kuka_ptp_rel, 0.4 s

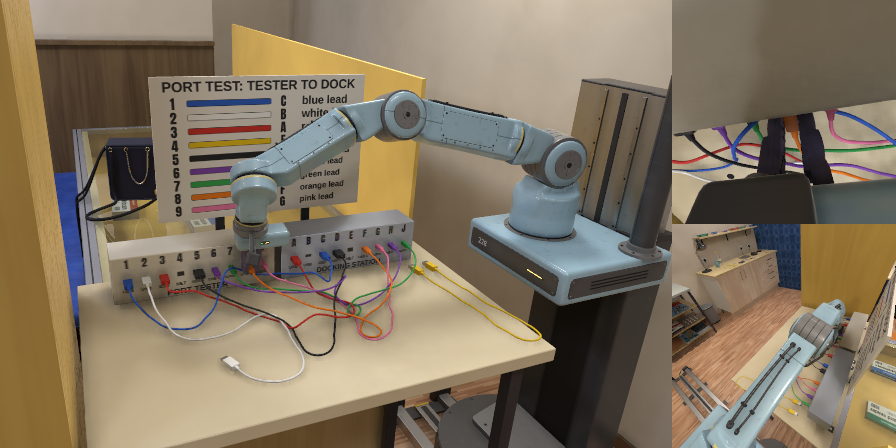R joints 9 71 18 48 -53 76 80, 760 -77 61, 1 -20 -98, -100 0 -1, 12. Torso joints 589. Base. Camera 1057 973 599, -39 -84 -38, -91 41 5

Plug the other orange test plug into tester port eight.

PTP_REL {A1 1.34, A2 0.50, A3 1.94, A4 -0.49, A5 -2.17, A6 0.57, A7 -0.28}
GRIP(0.0)
